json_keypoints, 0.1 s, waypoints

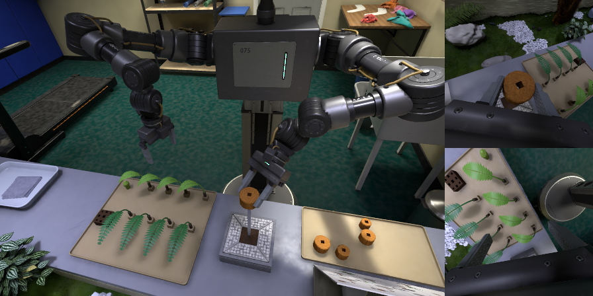R 397 -340 270, 0 0 -100, -92 40 0, 110. L 569 -8 280, 56 -50 -66, -66 -75 0, 56. Base. Camera 993 24 845, -73 -17 -66, -17 98 -7
{"right": {"points": [396.9, -339.4, 390.2, 457.1, -365.4, 270.5, 337.7, -313.9, 269.9]}, "left": {"points": [501.0, 51.7, 358.6, 543.4, -36.8, 279.6, 594.0, 20.4, 279.6]}, "base": [0.0, 0.0, 0.000]}

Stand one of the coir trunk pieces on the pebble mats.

{"right": {"points": [397.5, -338.9, 390.5, 456.9, -363.9, 270.3, 337.2, -313.2, 270.8]}, "left": {"points": [500.5, 52.6, 320.3, 546.2, -32.3, 241.5, 590.3, 17.6, 241.5]}, "base": [0.2, 0.0, 0.000]}
